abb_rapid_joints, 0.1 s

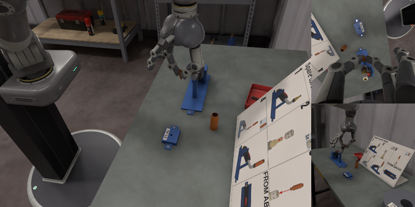R joints 49 45 72 81 -72 104 -163, 635 -59 222, -6 3 -100, -88 47 7, 2, tips 0 -12 175, 30 95 176, 0 14 178, -30 107 171. Torso joints 663. Camera 708 -630 629, -21 71 -68, 98 19 -9
MoveAbsJ [48.9,45.1,71.7,81.0,-72.2,103.9,-163.1], vmax, fine, tool0;
g_MoveTo 2.1;
Set_thumb [0.0,-11.8,174.7];
Set_index [30.3,94.9,176.4];
Set_middle [0.0,13.5,177.5];
Set_ring [-30.3,107.4,170.7];
Set_torso [662.9];

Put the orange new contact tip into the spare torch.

MoveAbsJ [42.1,45.0,70.0,74.2,-73.8,110.6,-163.5], vmax, fine, tool0;
g_MoveTo 0.0;
Set_thumb [0.0,20.5,153.9];
Set_index [30.3,94.7,176.6];
Set_middle [0.0,-38.5,139.6];
Set_ring [-30.3,107.7,170.6];
